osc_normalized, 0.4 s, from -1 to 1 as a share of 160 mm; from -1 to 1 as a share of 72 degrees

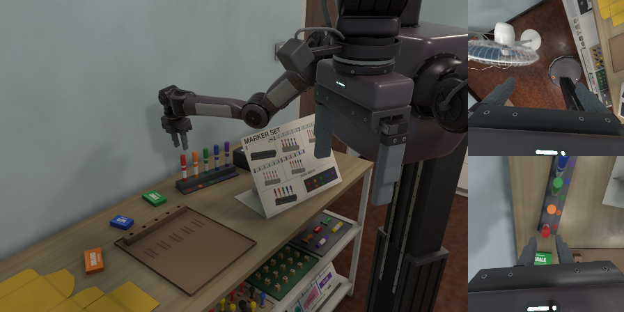R 386 -699 997, -14 -10 -98, -56 83 -1, 33. L 397 344 1416, 0 0 -100, 0 -100 0, 110. Base. Camera 670 701 1647, -30 -84 -44, -94 34 -1

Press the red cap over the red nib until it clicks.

[0.114, 0.151, 0.198, 0.002, 0.001, 0.002, -0.49, 0.000, 0.004, -0.001, 0.000, 0.000, 0.000, -1.00, 0.000, 0.000, 0.000]
